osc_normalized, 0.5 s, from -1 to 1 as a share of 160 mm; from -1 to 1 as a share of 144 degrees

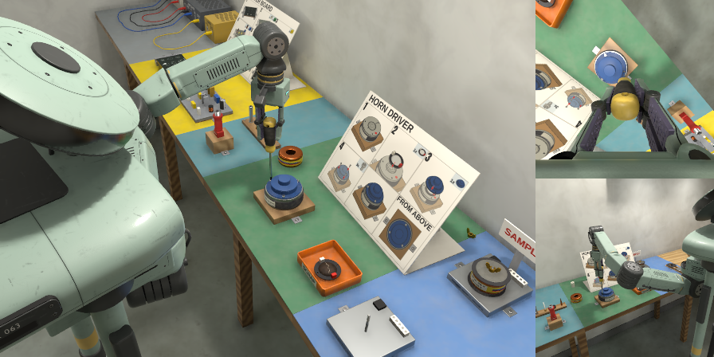R 700 220 231, 0 0 -100, -48 88 0, 31. Base. Camera -5 -594 924, 51 60 -62, 76 -65 0

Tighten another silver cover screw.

[0.003, -0.012, 0.044, -0.002, -0.002, 0.242, 1.00, 0.000, 0.000, 0.000]
